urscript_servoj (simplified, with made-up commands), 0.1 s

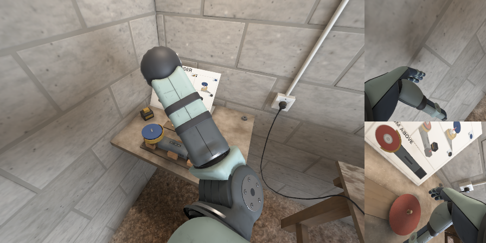R joints 131 15 -38 110 17 -18 61, 305 -555 75, -16 8 -98, -28 -96 -4, 81, tips 13 -24 95, 18 103 95, 3 103 97, -10 103 93. L joints 152 18 41 114 46 -4 -3, 519 132 254, 5 4 -100, -100 -2 -5, 81, tips 13 11 103, 18 -89 104, 3 -90 105, -10 -90 102. Torso joints 743. Base. Head -58 45. Camera 98 -71 629, 38 -60 -70, -84 -54 0
right: servoj([2.2800, 0.2562, -0.6647, 1.9172, 0.2971, -0.3090, 1.0733])
right: rq_move(0)
right: set_thumb([0.013, -0.024, 0.095])
right: set_index([0.018, 0.103, 0.095])
right: set_middle([0.003, 0.103, 0.097])
right: set_ring([-0.010, 0.103, 0.093])
left: servoj([2.6576, 0.3141, 0.7074, 1.9851, 0.8060, -0.0783, -0.0471])
left: rq_move(0)
left: set_thumb([0.013, 0.011, 0.103])
left: set_index([0.018, -0.089, 0.104])
left: set_middle([0.003, -0.090, 0.105])
left: set_ring([-0.010, -0.090, 0.102])
set_torso([0.743])
set_base([0.000, 0.000, 0.0000])
set_head([-1.0049, 0.7787])

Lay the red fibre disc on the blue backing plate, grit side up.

right: servoj([2.2362, 0.2751, -0.6403, 1.9025, 0.2991, -0.2853, 1.0960])
right: set_thumb([0.013, -0.025, 0.095])
right: set_middle([0.004, 0.104, 0.097])
right: set_ring([-0.010, 0.104, 0.093])
set_base([0.000, 0.000, -0.0001])
